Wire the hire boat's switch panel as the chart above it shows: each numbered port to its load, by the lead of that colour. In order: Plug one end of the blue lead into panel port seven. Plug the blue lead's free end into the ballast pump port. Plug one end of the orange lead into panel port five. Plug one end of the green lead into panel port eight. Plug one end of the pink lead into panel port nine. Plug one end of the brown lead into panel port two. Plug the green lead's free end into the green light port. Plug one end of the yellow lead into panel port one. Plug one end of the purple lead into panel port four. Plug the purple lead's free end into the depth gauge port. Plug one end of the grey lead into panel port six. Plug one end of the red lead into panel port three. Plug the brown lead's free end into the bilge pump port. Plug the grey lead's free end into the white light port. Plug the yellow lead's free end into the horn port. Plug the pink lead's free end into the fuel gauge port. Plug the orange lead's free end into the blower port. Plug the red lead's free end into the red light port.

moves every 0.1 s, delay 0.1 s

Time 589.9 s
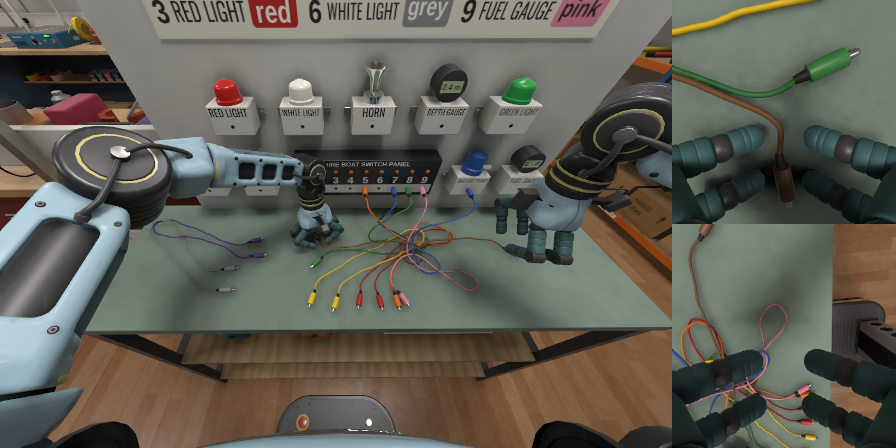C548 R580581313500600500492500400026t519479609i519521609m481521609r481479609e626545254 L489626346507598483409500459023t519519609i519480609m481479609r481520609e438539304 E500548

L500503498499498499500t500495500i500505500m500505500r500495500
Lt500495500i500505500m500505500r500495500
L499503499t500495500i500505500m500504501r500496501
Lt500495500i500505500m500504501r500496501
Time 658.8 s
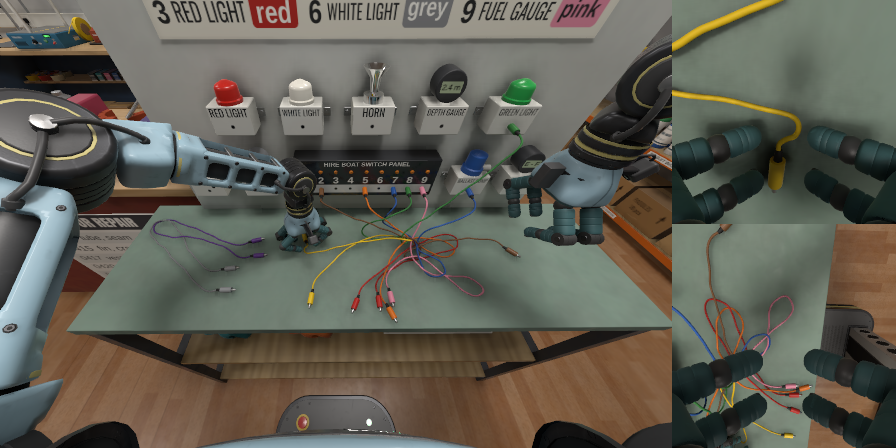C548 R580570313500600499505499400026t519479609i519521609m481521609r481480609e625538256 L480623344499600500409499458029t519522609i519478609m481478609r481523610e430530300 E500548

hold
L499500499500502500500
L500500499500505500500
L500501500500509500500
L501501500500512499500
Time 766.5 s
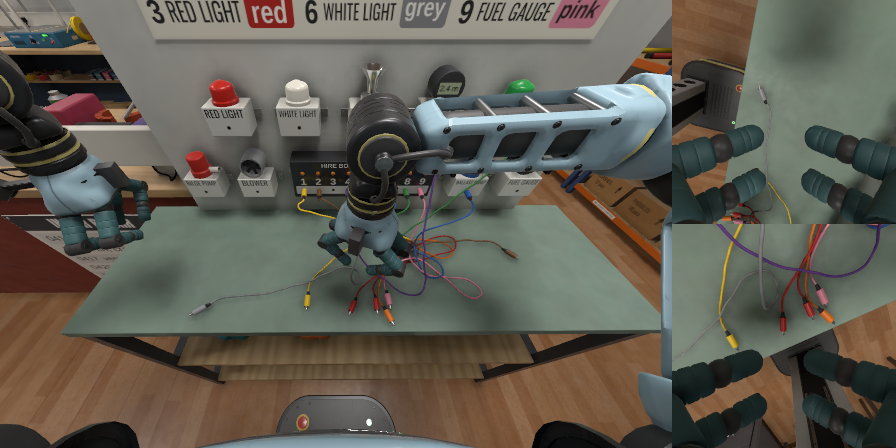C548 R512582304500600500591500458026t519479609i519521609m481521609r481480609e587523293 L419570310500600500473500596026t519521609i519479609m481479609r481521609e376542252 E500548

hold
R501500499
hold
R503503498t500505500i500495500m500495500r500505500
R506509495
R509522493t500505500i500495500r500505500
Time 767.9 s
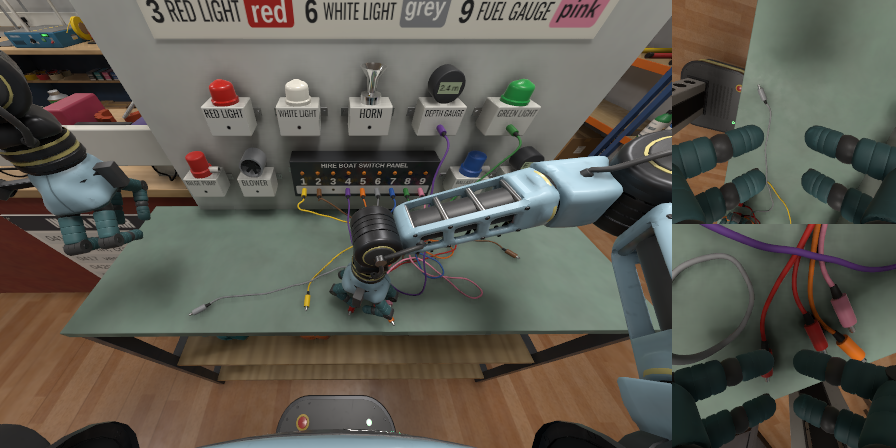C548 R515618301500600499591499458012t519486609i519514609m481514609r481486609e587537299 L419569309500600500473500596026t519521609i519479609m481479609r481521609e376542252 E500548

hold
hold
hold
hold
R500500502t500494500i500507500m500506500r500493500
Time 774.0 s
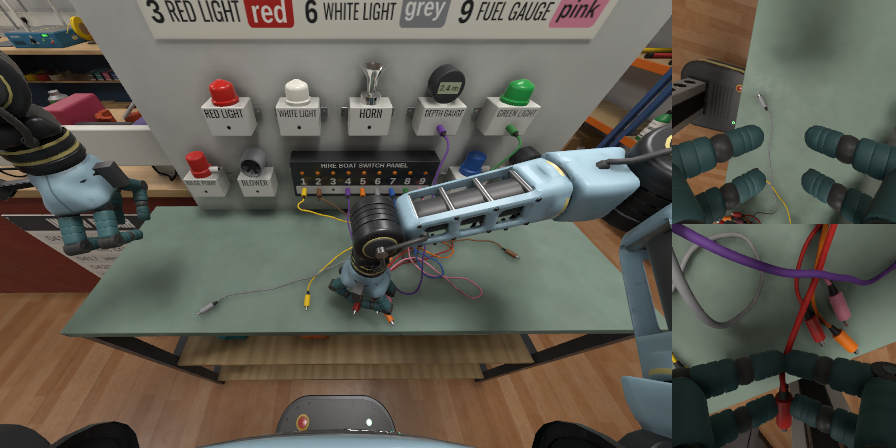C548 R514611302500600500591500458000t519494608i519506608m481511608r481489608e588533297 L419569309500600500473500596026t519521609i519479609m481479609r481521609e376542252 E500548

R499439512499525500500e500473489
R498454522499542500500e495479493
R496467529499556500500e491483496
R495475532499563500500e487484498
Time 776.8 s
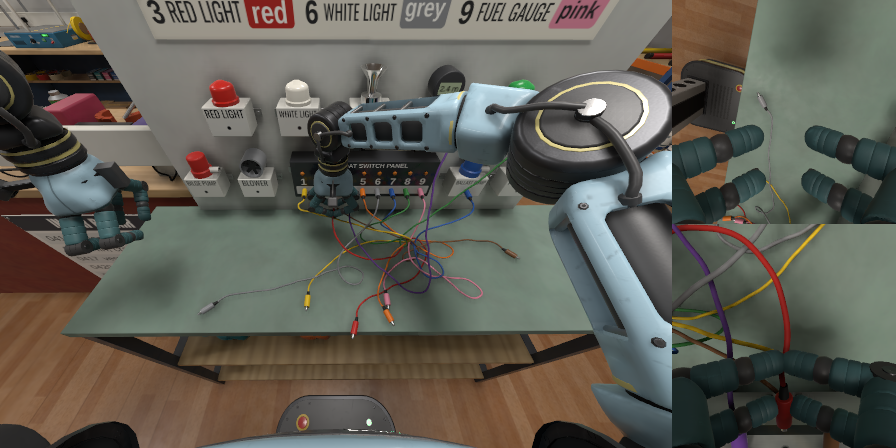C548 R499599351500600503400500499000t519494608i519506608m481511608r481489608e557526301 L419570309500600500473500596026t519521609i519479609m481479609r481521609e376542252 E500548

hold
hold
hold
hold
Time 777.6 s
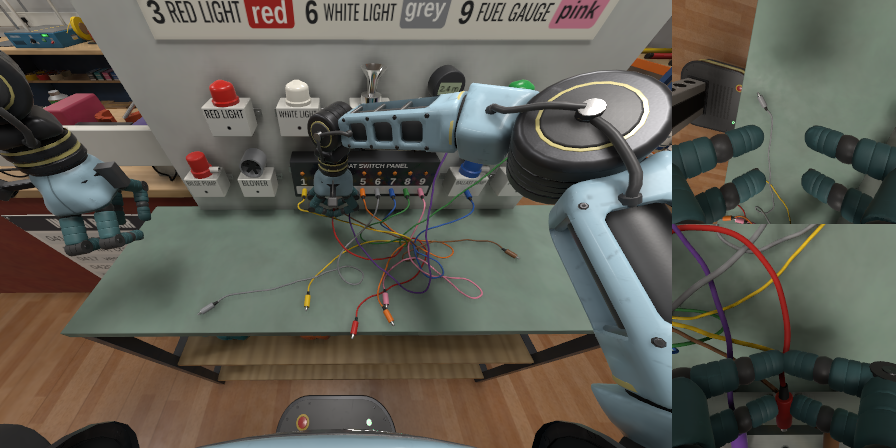C548 R499599351500600503400500499000t519494608i519506608m481511608r481489608e557526301 L419570309500600500473500596026t519521609i519479609m481479609r481521609e376542252 E500548

hold
hold
hold
hold
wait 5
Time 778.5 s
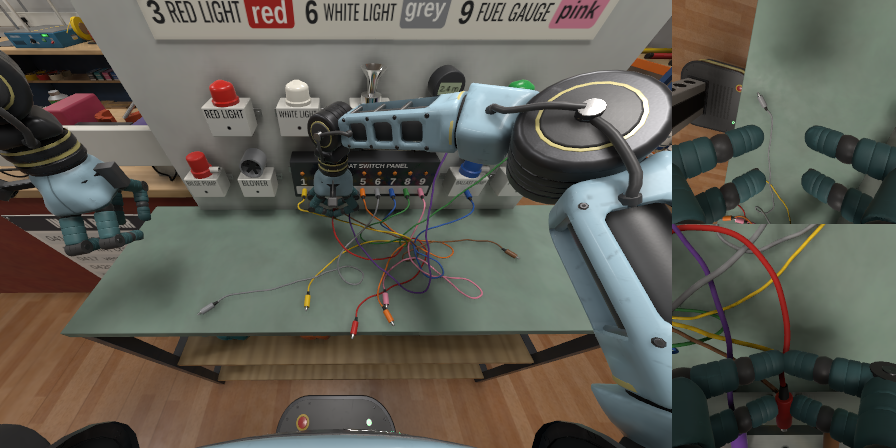C548 R499599351500600503400500499000t519494608i519506608m481511608r481489608e557526301 L419570309500600500473500596026t519521609i519479609m481479609r481521609e376542252 E500548

hold
hold
R501499502
R501499505
R500498510
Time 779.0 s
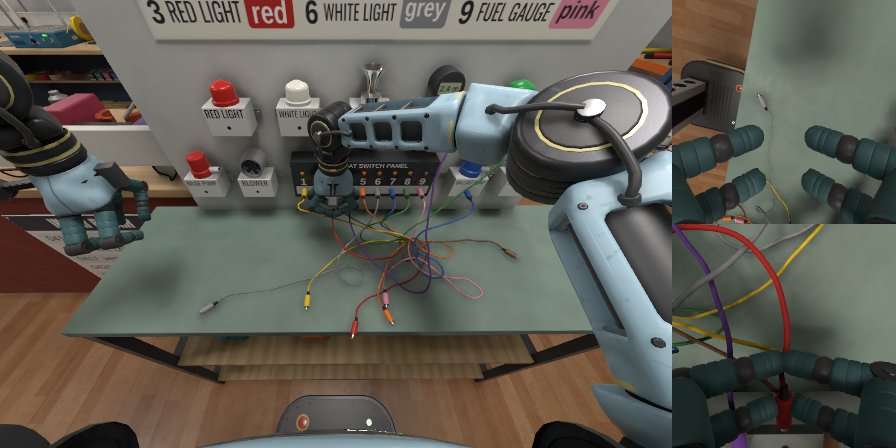C548 R499599351500600503400500499000t519494608i519506608m481511608r481489608e556526301 L419570309500600500473500596026t519521609i519479609m481479609r481521609e376542252 E500548

R500497512
R501498511500500500500
R501499508
R501500505
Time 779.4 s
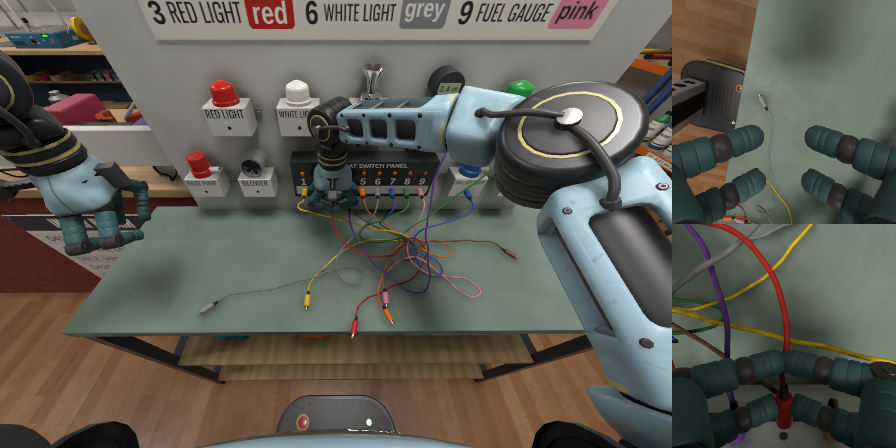C548 R499598355500600503400500498000t519494608i519506608m481511608r481489608e554528302 L419570310500600500473500596026t519521609i519479609m481479609r481521609e376542253 E500548

hold
hold
hold
R502500501
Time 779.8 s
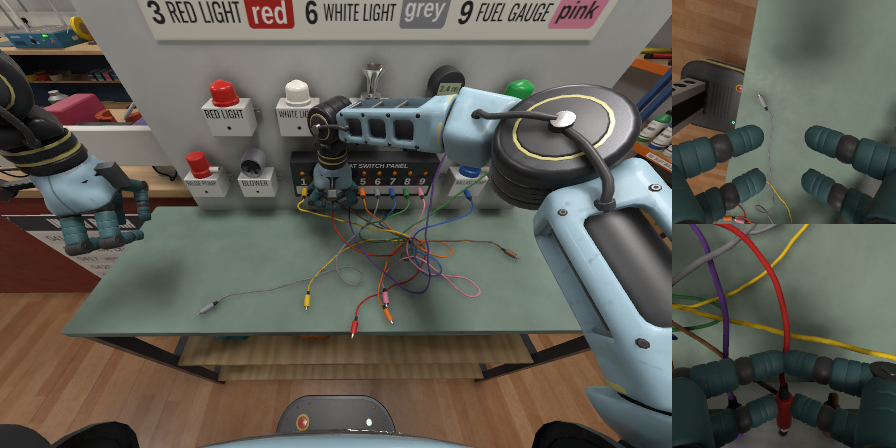C548 R499598356500600503400500498000t519494608i519506608m481511608r481489608e554529302 L419570310500600500473500596026t519521609i519479609m481479609r481521609e376542253 E500548

R502500501499501500500
R502500502
R502500503
R502500503
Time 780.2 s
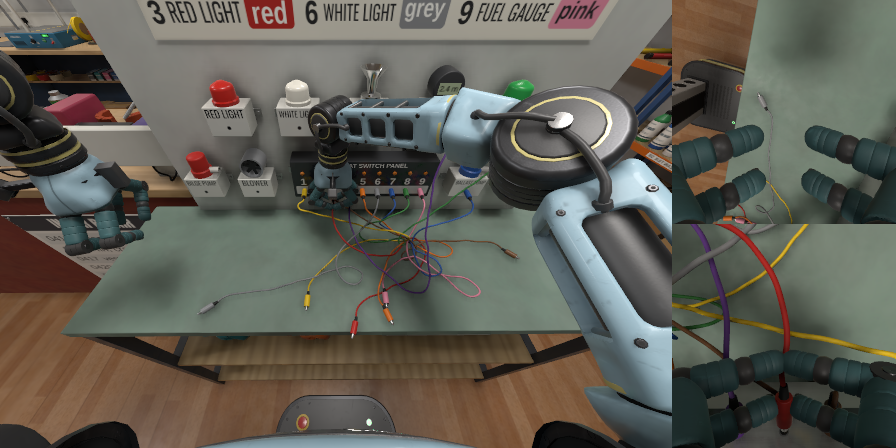C548 R499598356500600502400500499000t519494608i519506608m481511608r481489608e553529302 L419570310500600500473500596026t519521609i519479609m481479609r481521609e376542253 E500548

R502500503
hold
R502500502
R502500502500501500500
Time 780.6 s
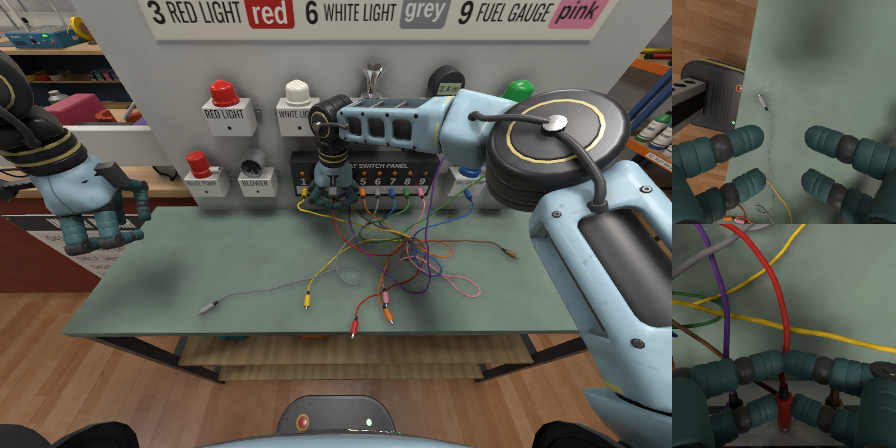C548 R499598357500600502400500499000t519494608i519506608m481511608r481489608e553530302 L419570310500600500473500596026t519521609i519479609m481479609r481521609e376542253 E500548

hold
hold
hold
Rt500510492i500485487m500484487r500516487
Rt500511491i500484486m500483486r500517486
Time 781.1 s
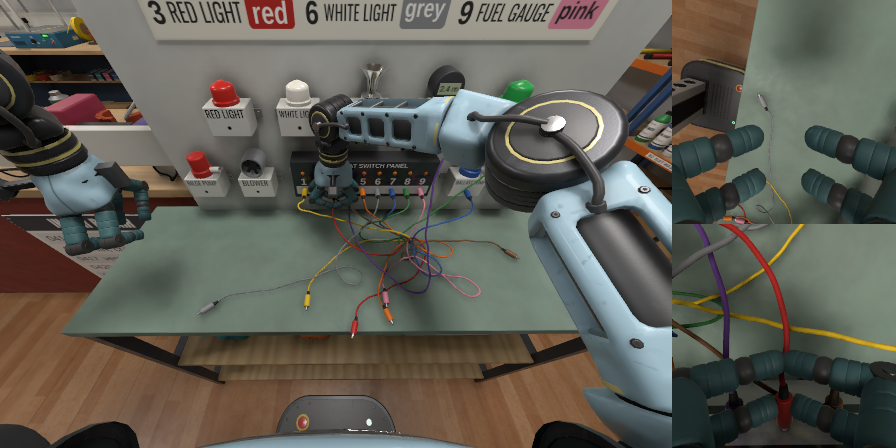C548 R499598357500600502400500499000t519494608i519506608m481511608r481489608e553530302 L419570310500600500473500596026t519521609i519479609m481479609r481521609e376542253 E500548

hold
R502501502i500484485r500517486
R502501504t500511490m500483485
R502501507
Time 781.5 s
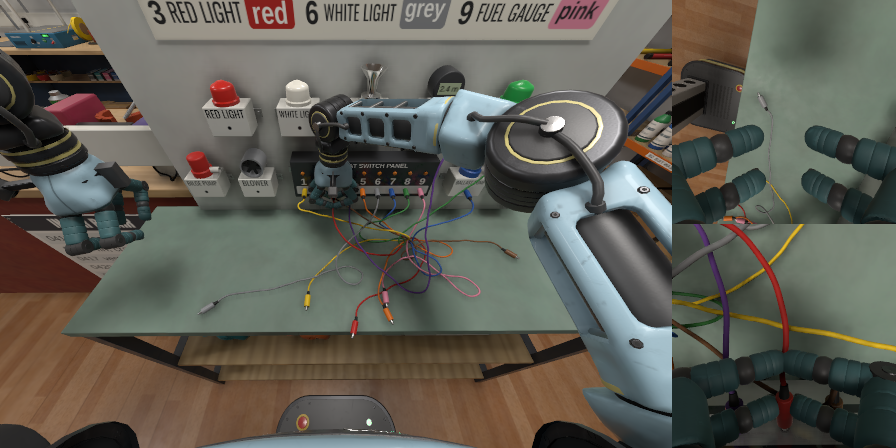C548 R499598357500600502400500499000t519494608i519506608m481511608r481489608e553530302 L419570310500600500473500596026t519521609i519479609m481479609r481521609e376542253 E500548

R502501510
R502501513
R502502513
hold
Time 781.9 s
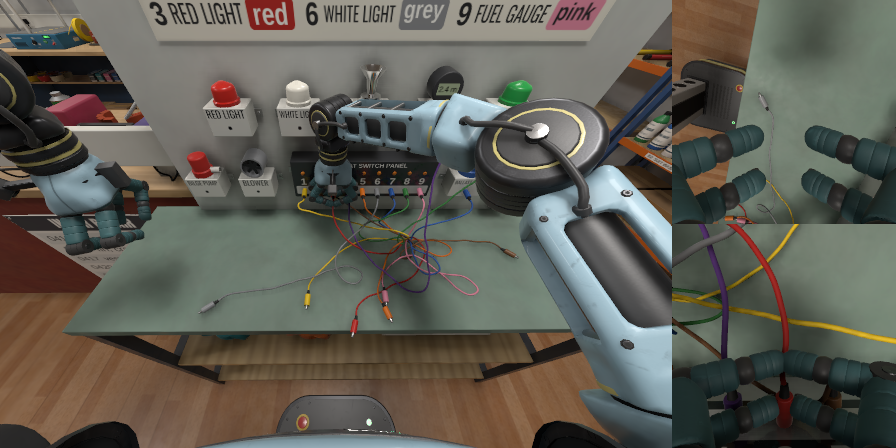C548 R499598360500600502400500499000t519494608i519506608m481511608r481490608e551532303 L419570310500600500473500596026t519521609i519479609m481479609r481521609e376542254 E500548

R502501506m500483486
R502501503
R502501499
R502500497
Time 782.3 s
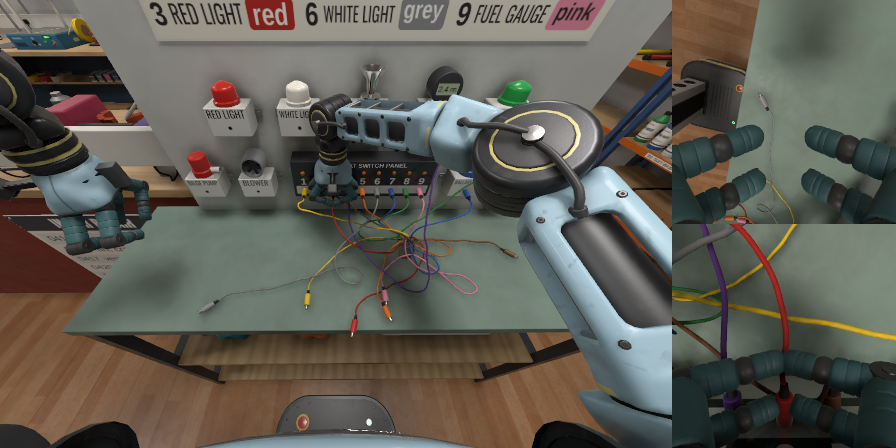C548 R499598360500600503400500499000t519494608i519506608m481511608r481489608e550532304 L419570310500600500473500596026t519521609i519479609m481479609r481521609e376542254 E500548

R502500497
R502500497
hold
hold
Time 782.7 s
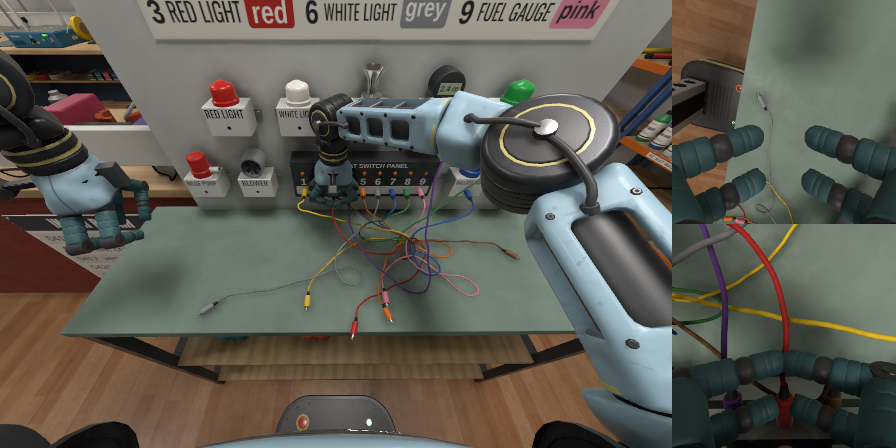C548 R499598358500600503400500499000t519494608i519506608m481511608r481490608e552531302 L419570310500600500473500596026t519521609i519479609m481479609r481521609e377542253 E500548

hold
R502500499499500500500t500509492i500486487m500485488r500515488
Rt500500496i500497494m500494494r500506494
R501500500t500489500i500510500m500505500r500494500
Rt500487501i500515501m500509501r500490501
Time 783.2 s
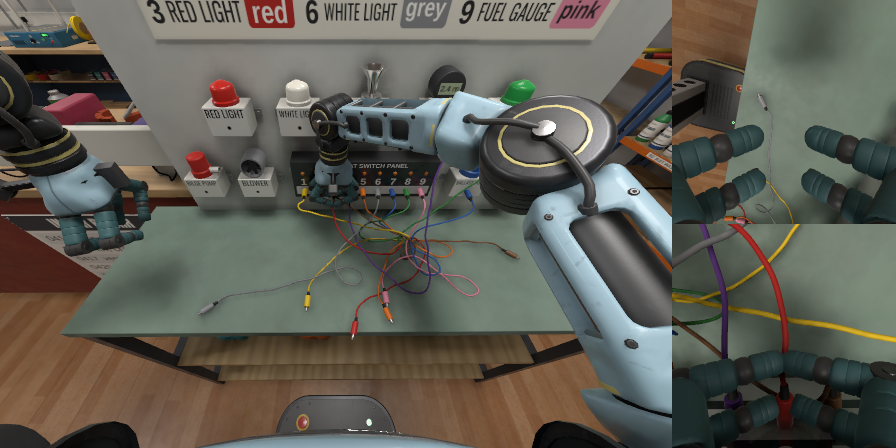C548 R500598358500600501400500499000t519493607i519506607m481512608r481489608e552531302 L419570309500600500473500596026t519521609i519479609m481479609r481521609e377542252 E500548

R501500500t500486503i500516503m500510502r500489502
R501499500t500493501i500509502m500510502r500490502
R501496498
R502490495500499500500m500506501r500494501
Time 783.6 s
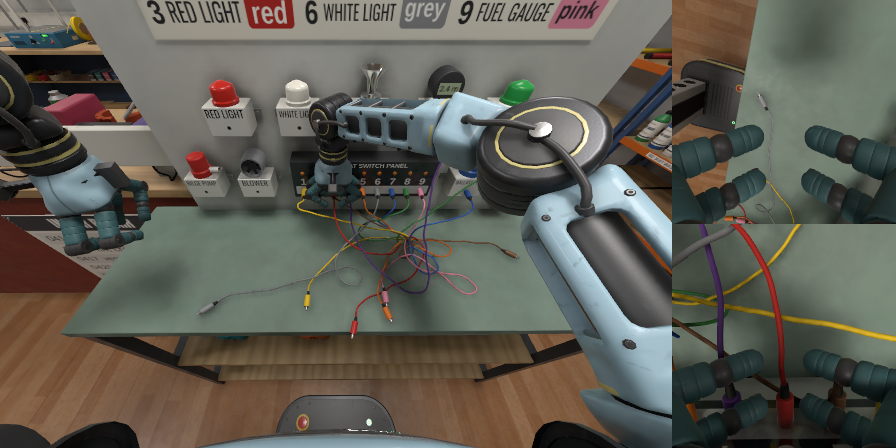C548 R499598359500600501400500499025t519479609i519521609m481520608r481480608e551532302 L419570309500600500473500596026t519521609i519479609m481479609r481521609e376542253 E500548

R504478487500495500500m500505501r500496501
R508466478500489500500r500500501
R513455465499480500500m500501501r500503500
R518448455498471500500m500497500r500504500
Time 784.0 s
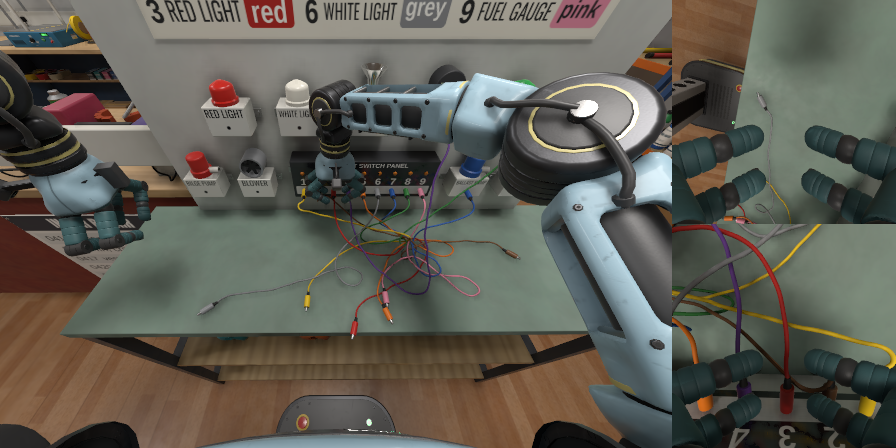C548 R501590354500600502400500492026t519479609i519521609m481524609r481476610e555527300 L419570309500600500473500596026t519521609i519479609m481479609r481521609e377542252 E500548

R525444452497464500500
R531444455497459499500
R544448465498453499500m500498500
R556452476498447499500
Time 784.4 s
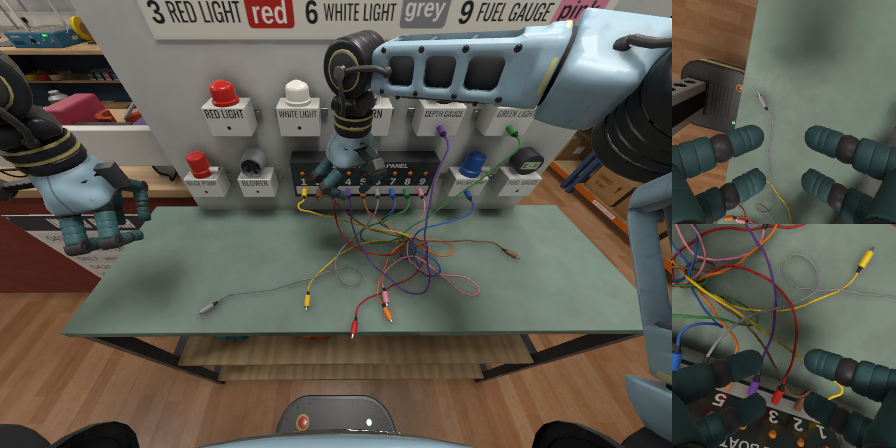C548 R509572339500600501412500452026t519479609i519521609m481522609r481479609e569515295 L419570309500600500473500596026t519521609i519479609m481479609r481521609e376542252 E500548

R568455486498442500500
R574457493498439500500e549503479
R575462497499437500500
R575468499499436499500
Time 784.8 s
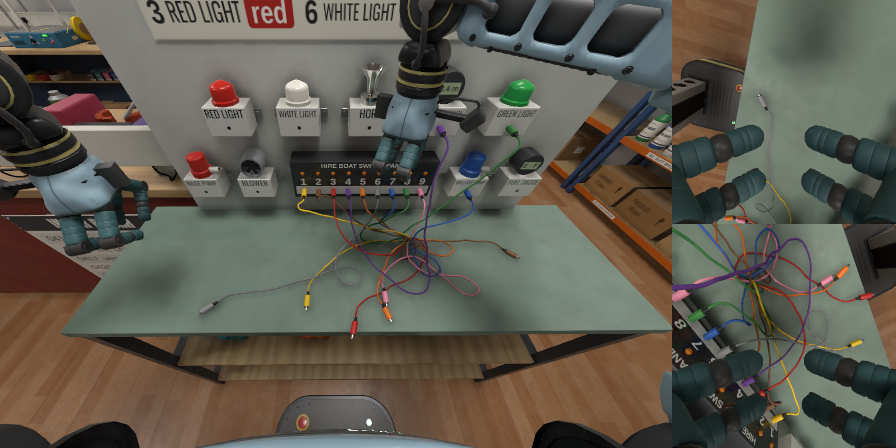C548 R531557335499600500462499408026t519479609i519521609m481521609r481479609e588514287 L419570309500600500473500596026t519521609i519479609m481479609r481521609e376542252 E500548

R573478503499435499500
R573487506499435499500
R571495508500435499500
R570498508500434499500e524511484
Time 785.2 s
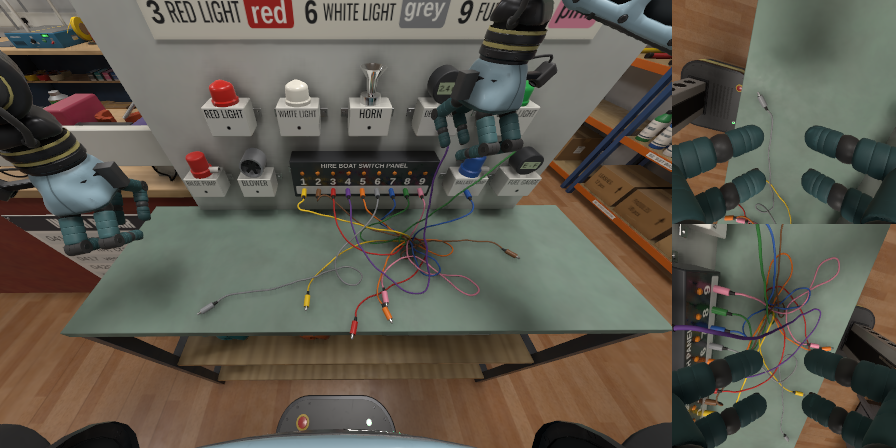C548 R555549336499600499536500407026t519479609i519521609m481521609r481479609e601518282 L419570310500600500473500596026t519521609i519479609m481479609r481521609e376542252 E500548

R568500506500434499500e520508484
R566499505500434500500e517506485
R565500504500434500500e515507486
R565500505500434500500e512506489
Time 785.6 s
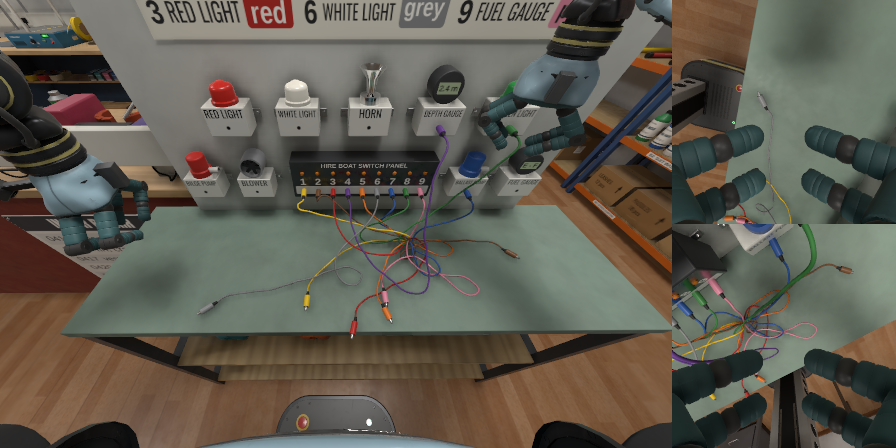C548 R577549339499600499591500458026t519479609i519521609m481521609r481479609e608522276 L419570309500600500473500596026t519521609i519479609m481479609r481521609e376542252 E500548

R565500505500433500500e509507492
R564501504500434500500e507507495
R560507502500438500500
R554515500501445499500
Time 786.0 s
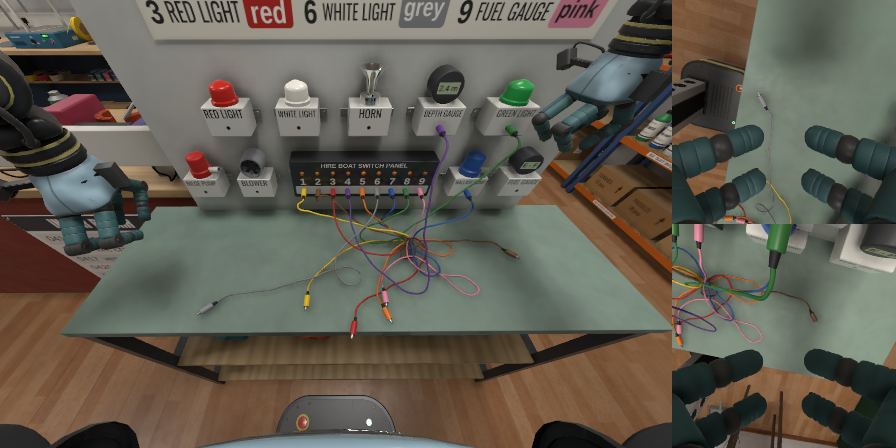C548 R599550341499600499594501534026t519479609i519521609m481521609r481479609e612525273 L419570309500600500473500596026t519521609i519479609m481479609r481521609e376542252 E500548

R540533499501460499500
R526552498500475499500
R512568498500488499500
R505577498
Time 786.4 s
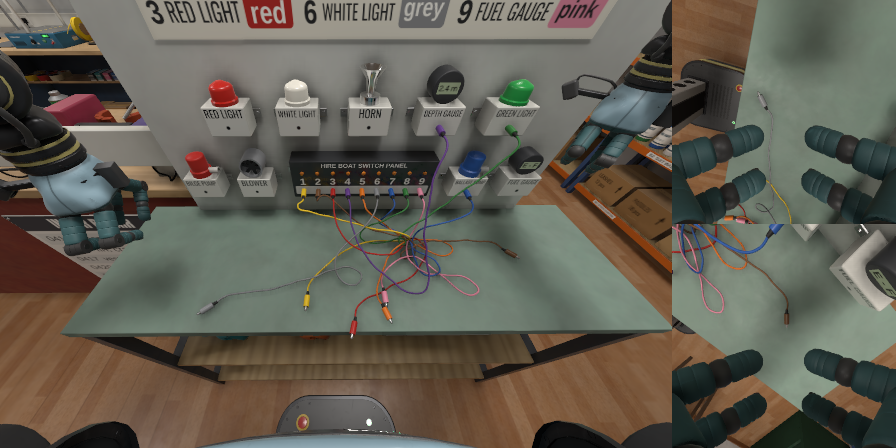C548 R611559342500600499571501570026t519479609i519521609m481521609r481479609e616530270 L419570310500600500473500596026t519521609i519479609m481479609r481521609e376542252 E500548

R501580498
R500581497
R500581497
R500581497
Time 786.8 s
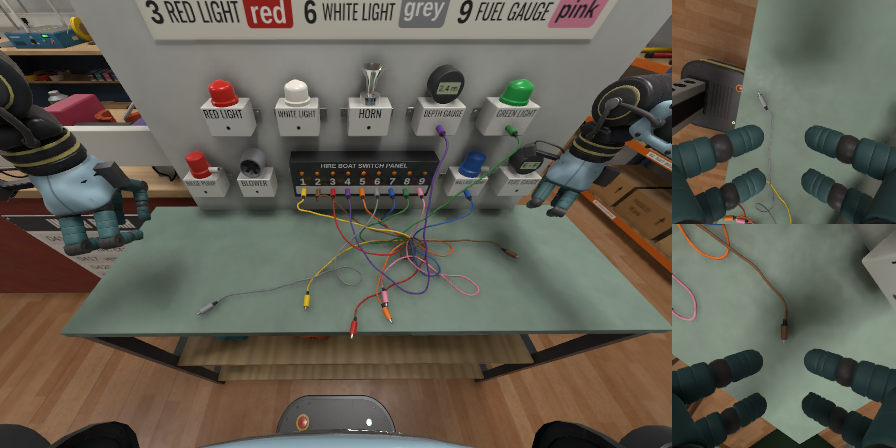C548 R613589341501600499568500573026t519479609i519521609m481521609r481479609e621540266 L419570310500600500473500596026t519521609i519479609m481479609r481521609e376542252 E500548

R500578498
R500572498e499514505
R500555498
R500537498
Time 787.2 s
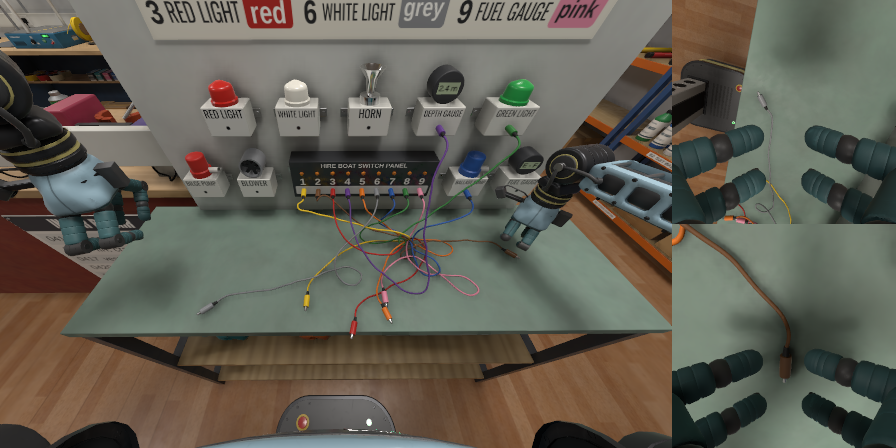C548 R613616341501600498568501573026t519479609i519521609m481521609r481479609e622547266 L419570310500600500473500596026t519521609i519479609m481479609r481521609e376542252 E500548

R500519499
hold
hold
hold
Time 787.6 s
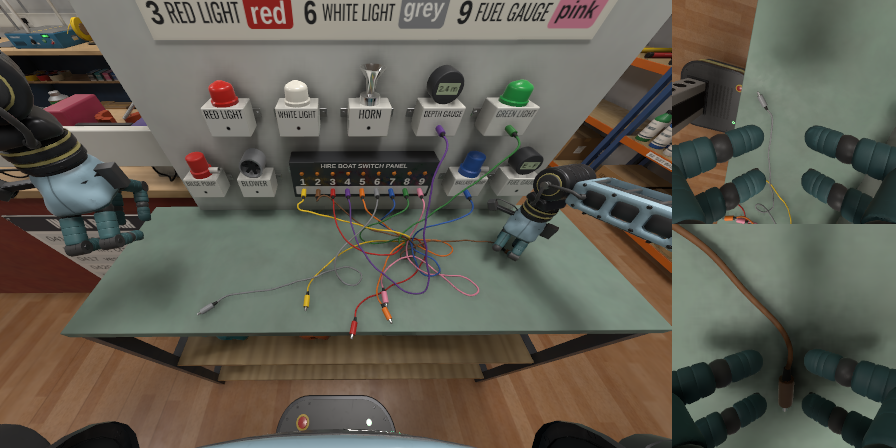C548 R613623341501600499568500573026t519479609i519521609m481521609r481479609e622549267 L419570309500600500473500596026t519521609i519479609m481479609r481521609e376542252 E500548

hold
hold
hold
R499499499
hold
hold
R499499499
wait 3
R500504500500501500500
R500509500500502500500
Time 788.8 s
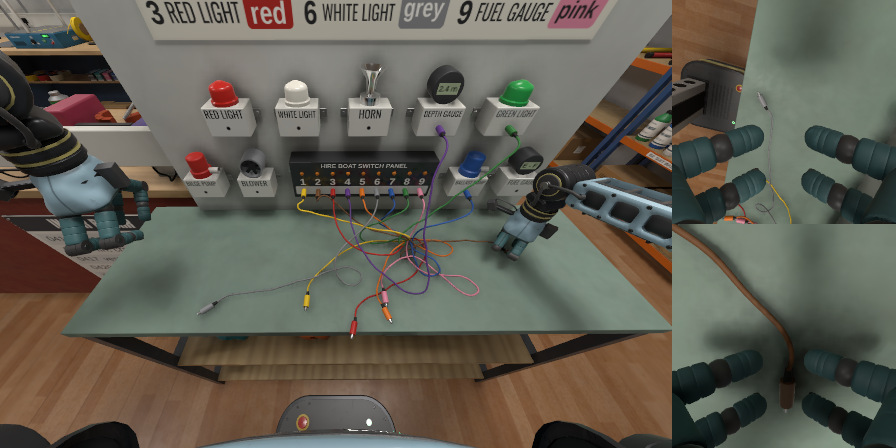C548 R612623341501600499568500573026t519479609i519521609m481521609r481479609e622549267 L419570310500600500473500596026t519521609i519479609m481479609r481521609e376542252 E500548

R501514501500503501500
R501514501501504501500
hold
R500504500
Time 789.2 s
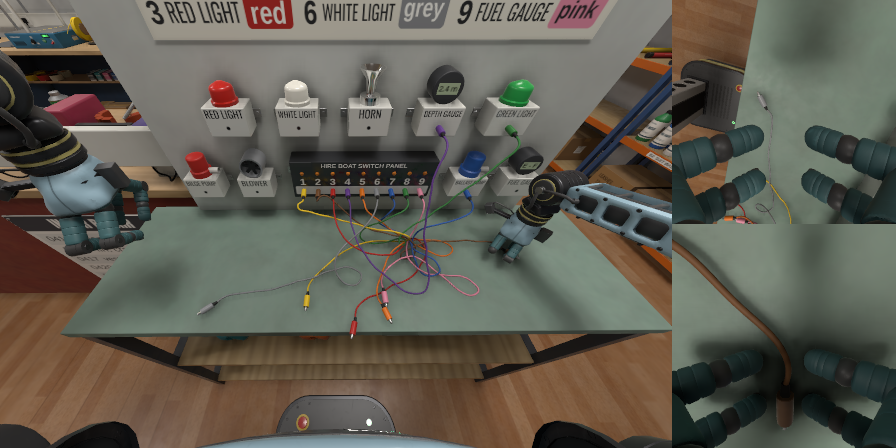C548 R613627341500600499570501571026t519479609i519521609m481521609r481479609e621550269 L419570310500600500473500596026t519521609i519479609m481479609r481521609e376542252 E500548

hold
hold
Rt500505501i500496501m500496501r500505501
hold
Rt500505500i500495500m500496500
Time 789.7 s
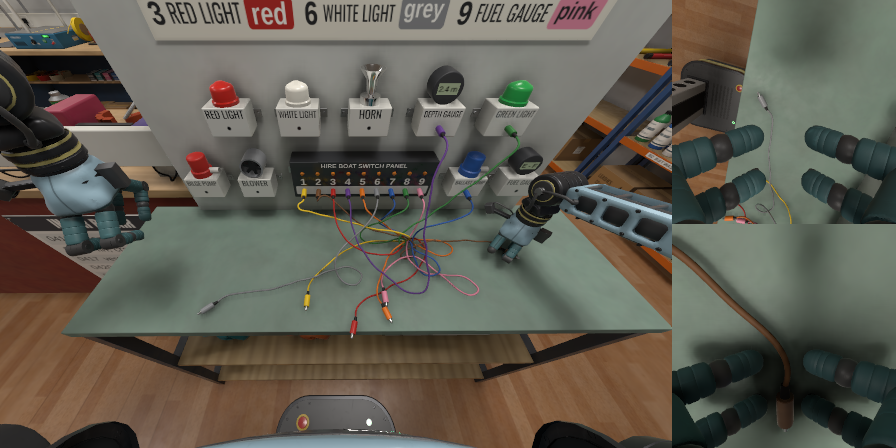C548 R613627342500600500572500570024t519480609i519520609m481520609r481481609e621550269 L419570310500600500473500596026t519521609i519479609m481479609r481521609e376542253 E500548

Rt500505500i500495500m500495500r500505500
Rt500505500i500495500r500505500
Ri500496501m500496501
R501503499t500504501i500496501m500501501r500499501
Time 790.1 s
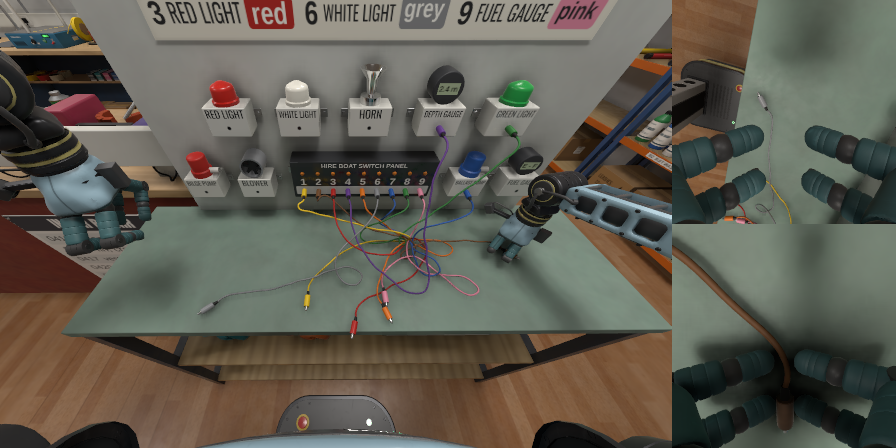C548 R613627342500600500572500570010t519487608i519514608m481514608r481487608e621550269 L419570310500600500473500596026t519521609i519479609m481479609r481521609e376542253 E500548

Rt500504501i500496501
Rt500504501i500496501
Rt500505501i500496501
Ri500495501
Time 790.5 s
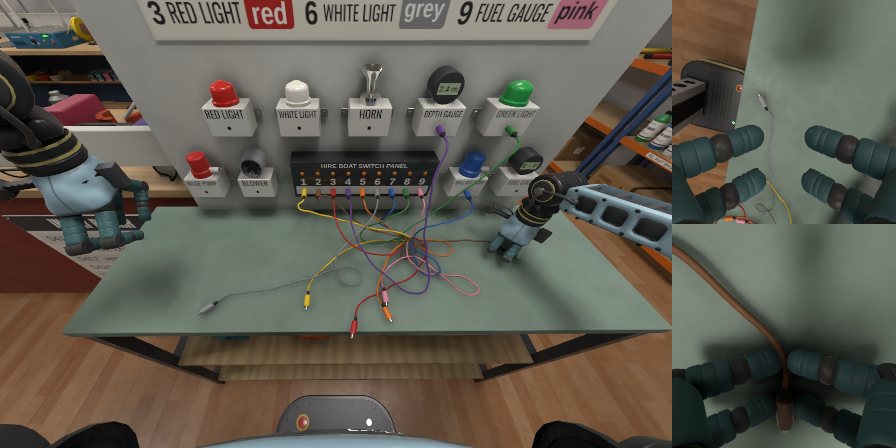C548 R613627342500600500572500570002t519492609i519510609m481514608r481487608e621550269 L419570310500600500473500596026t519521609i519479609m481479609r481521609e376542253 E500548

Rt500502499i500497498m500497499r500503499
R501502499499500499500t500505496i500492494m500492495r500508495
R501498499t500508493i500487490m500487491r500513491
R501484499i500487490r500512491
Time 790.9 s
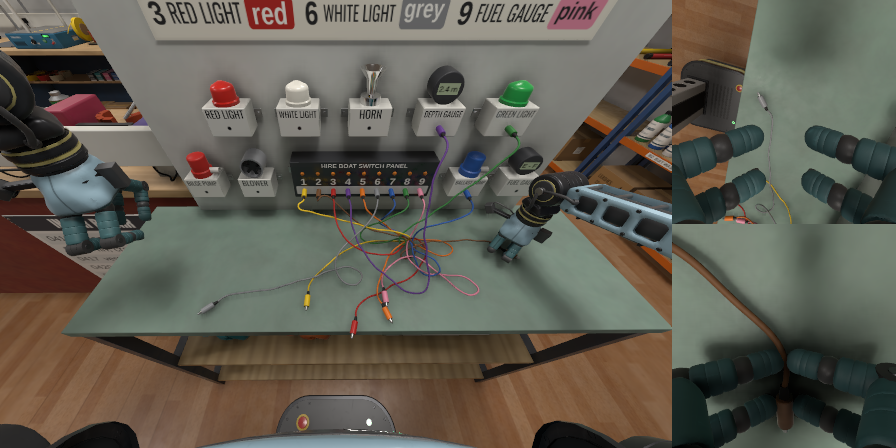C548 R613627342499600500571500570000t519493609i519509609m481513608r481488608e621550269 L419570310500600500473500596026t519521609i519479609m481479609r481521609e376542253 E500548

R501466499r500511492
R500445497
R499429496
R499420495
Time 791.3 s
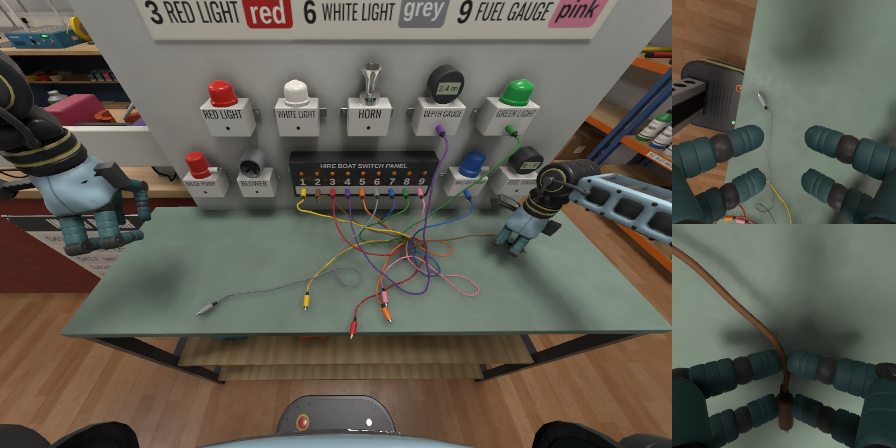C548 R613618341500600500571500570000t519493609i519509609m481512608r481489608e622548267 L419570309500600500473500596026t519521609i519479609m481479609r481521609e376542252 E500548

R499416495e499480496
R500415495e496477501
R500414495e493475506
R499414495e490474509
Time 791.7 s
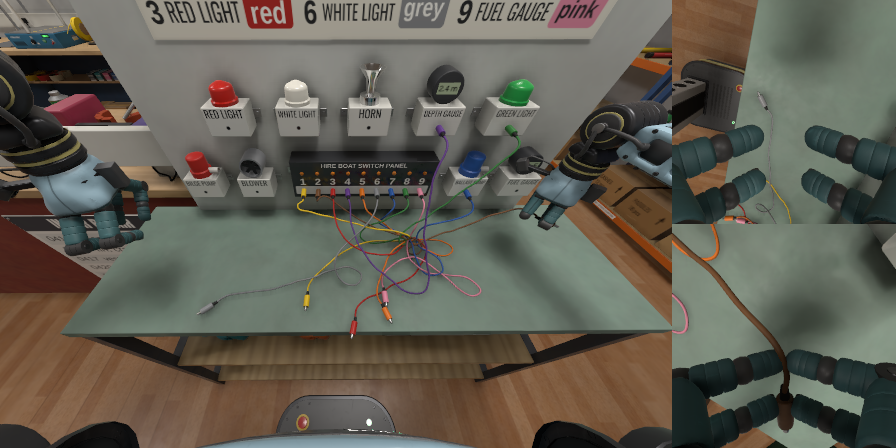C548 R613590340500600501571500570000t519493609i519509609m481512608r481489608e622542264 L419570310500600500473500596026t519521609i519479609m481479609r481521609e376542252 E500548

R498415495499501500500e487472512
R493421494499506500500
R486431493499514500500
R471452491500531499500e488476506
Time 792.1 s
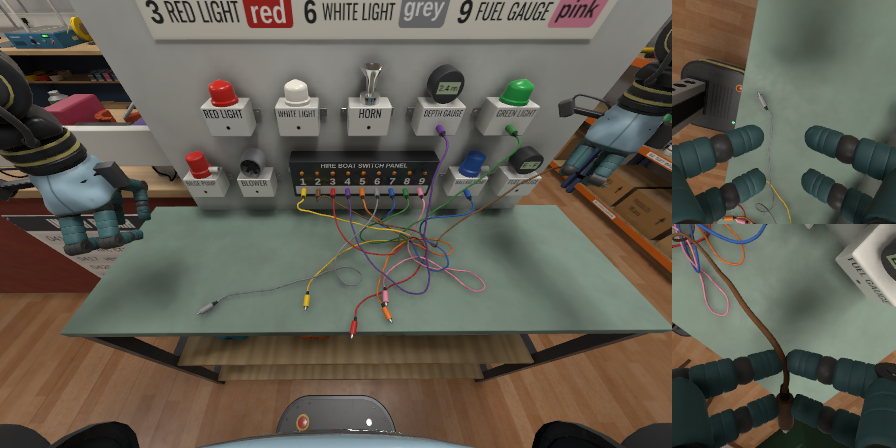C548 R613565339500600500572500569000t519493609i519509609m481512608r481489608e619533267 L419569310500600500473500596026t519521609i519479609m481479609r481521609e376542253 E500548

R456472488500548499500e492481501
R445487486500560499500e494484499
R440493485500565500500e494487501
R436497487500564501500e491487505
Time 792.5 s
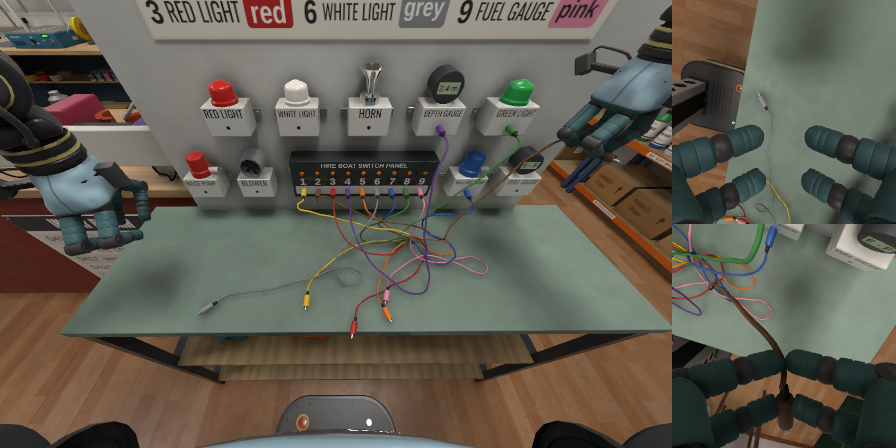C548 R602550336501600500593499537000t519493609i519509609m481512608r481489608e616526268 L419570309500600500473500596026t519521609i519479609m481479609r481521609e376542252 E500548

R431500490500562501500e486485510
R427501493500560501500e480482515
R424503495500558501500e475479518
R422506495500556501500e472479519
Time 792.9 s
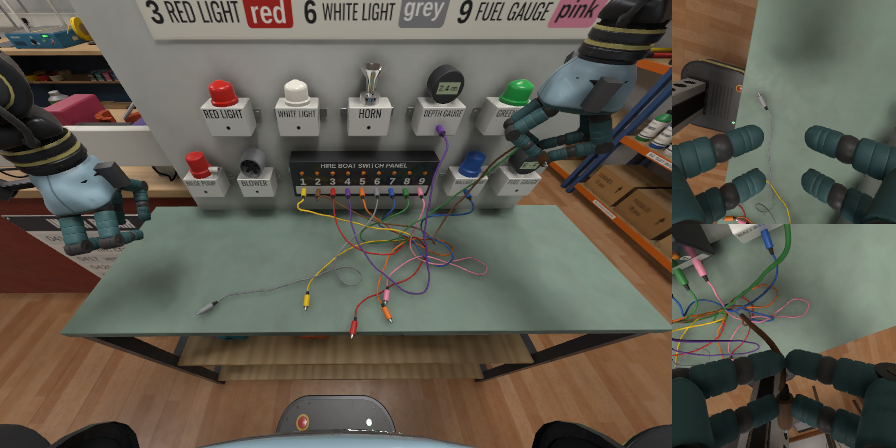C548 R577549332501600500590499456000t519493608i519509609m481512608r481489608e612521270 L419569310500600500473500596026t519521609i519479609m481479609r481521609e376542253 E500548

R422511494500555501500e468479520
R423519494500553501500e466481521
R424527495500551502500e463484522
R424533496501549502500e460490525
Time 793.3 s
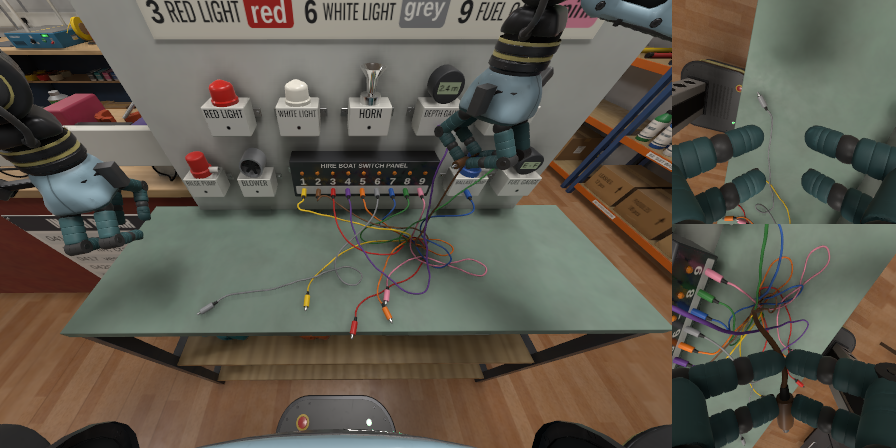C548 R551552331502600500545499411000t519493608i519509609m481512608r481489608e602514277 L419570310500600500473500596026t519521609i519479609m481479609r481521609e376542253 E500548

R425536496501547502500
R427538496501545502500
R429539497501543502500
R431540498501541502500
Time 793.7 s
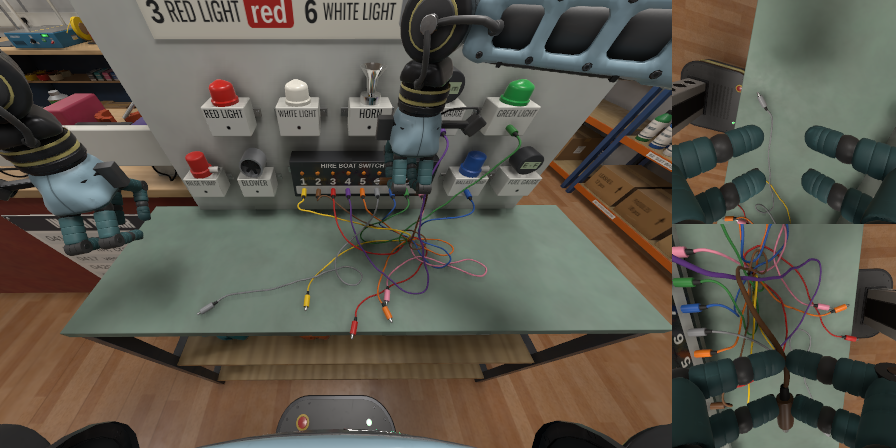C548 R529562330501600500497500400000t519493608i519509609m481512608r481489608e587510285 L419570309500600500473500596026t519521609i519479609m481479609r481521609e376542252 E500548

R434540498501538502500
R444535498501532503500
R457528499501525503500
R475517499501515502500
